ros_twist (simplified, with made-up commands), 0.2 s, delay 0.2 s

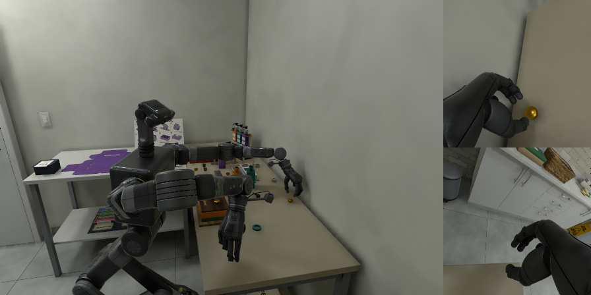R 410 -251 137, 0 0 -100, -18 -98 0, 32, tips 15 24 124, 24 70 126, 7 70 125, -10 40 66, -21 39 59. L 675 319 60, 0 0 -100, -75 66 0, 33, tips 15 -23 124, 24 -71 125, 6 -71 125, -10 -40 66, -21 -39 59. Base. Camera 444 -897 719, -12 94 -32, 99 13 0

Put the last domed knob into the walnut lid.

right_twist: {linear: {x: 0.000, y: 0.000, z: 0.000}, angular: {x: 0.00, y: 0.00, z: 0.00}}
right_gripper: {position: 0.032}
right_thumb: {thumb_x: 0.000, thumb_y: 0.000, thumb_z: 0.000}
right_index: {index_x: 0.000, index_y: 0.000, index_z: 0.000}
right_middle: {middle_x: 0.000, middle_y: 0.000, middle_z: 0.000}
right_ring: {ring_x: 0.000, ring_y: 0.000, ring_z: 0.000}
right_little: {little_x: 0.000, little_y: 0.000, little_z: 0.000}
left_twist: {linear: {x: 0.001, y: -0.001, z: -0.080}, angular: {x: 0.00, y: 0.00, z: 0.00}}
left_gripper: {position: 0.034}
left_thumb: {thumb_x: 0.000, thumb_y: 0.000, thumb_z: 0.000}
left_index: {index_x: 0.000, index_y: 0.000, index_z: 0.000}
left_middle: {middle_x: 0.000, middle_y: 0.000, middle_z: 0.000}
left_ring: {ring_x: 0.000, ring_y: 0.000, ring_z: 0.000}
left_little: {little_x: 0.000, little_y: 0.000, little_z: 0.000}
cmd_vel: {linear: {x: 0.000, y: 0.000}, angular: {z: 0.00}}
